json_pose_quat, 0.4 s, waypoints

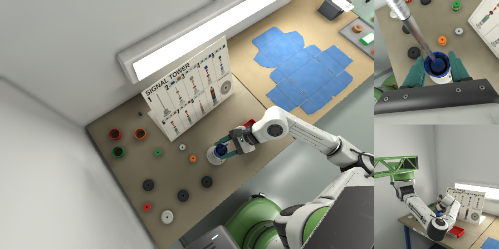R 603 -77 128, 30 64 -70, 91 -42 0, 49. Base. Camera 602 138 860, 22 -25 -94, -70 -72 2
{"arm": {"position": [0.603, -0.077, 0.128], "rotation": [0.207, -0.778, -0.497, -0.323], "gripper": 0.049}, "base": [0.000, 0.000, 0.000]}

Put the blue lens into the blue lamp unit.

{"arm": {"position": [0.603, -0.077, 0.124], "rotation": [0.205, -0.780, -0.497, -0.320], "gripper": 0.064}}
